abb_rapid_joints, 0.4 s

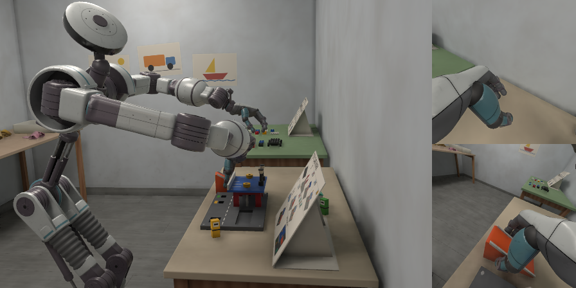R joints 104 8 -101 84 111 -49 -30, 567 268 49, -27 -3 -96, -12 99 0, 50, tips 21 21 153, 30 92 154, 6 91 155. L joints 75 91 -59 117 45 -38 109, 703 498 253, 48 -47 -74, -71 -71 -1, 50, tips 21 -23 153, 30 -93 155, 6 -93 155. Torso joints 439. Base. Camera 849 -1588 601, -17 97 -20, 99 16 -4
T_ROB_R: MoveAbsJ [104.3,8.4,-100.6,83.6,111.0,-48.6,-29.8], vmax, fine, tool0;
T_ROB_R: g_MoveTo 50.2;
T_ROB_R: Set_thumb [21.4,20.7,153.1];
T_ROB_R: Set_index [29.8,92.0,154.4];
T_ROB_R: Set_middle [5.8,90.6,154.8];
T_ROB_L: MoveAbsJ [75.1,91.4,-58.6,116.9,45.2,-37.6,108.9], vmax, fine, tool0;
T_ROB_L: g_MoveTo 50.0;
T_ROB_L: Set_thumb [21.2,-22.6,153.3];
T_ROB_L: Set_index [29.7,-92.7,154.8];
T_ROB_L: Set_middle [5.9,-93.3,154.6];
Set_torso [439.0];
Set_base [0.0,0.0,0.0];

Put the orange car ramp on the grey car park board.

T_ROB_R: MoveAbsJ [104.6,8.6,-100.4,84.0,111.0,-48.7,-29.5], vmax, fine, tool0;
T_ROB_R: g_MoveTo 31.7;
T_ROB_R: Set_thumb [23.1,46.3,148.4];
T_ROB_R: Set_index [29.9,75.7,151.4];
T_ROB_R: Set_middle [5.8,83.1,152.2];
T_ROB_L: g_MoveTo 49.5;
T_ROB_L: Set_index [29.6,-92.8,154.8];
T_ROB_L: Set_middle [6.0,-93.6,154.6];
Set_base [0.0,0.1,0.0];
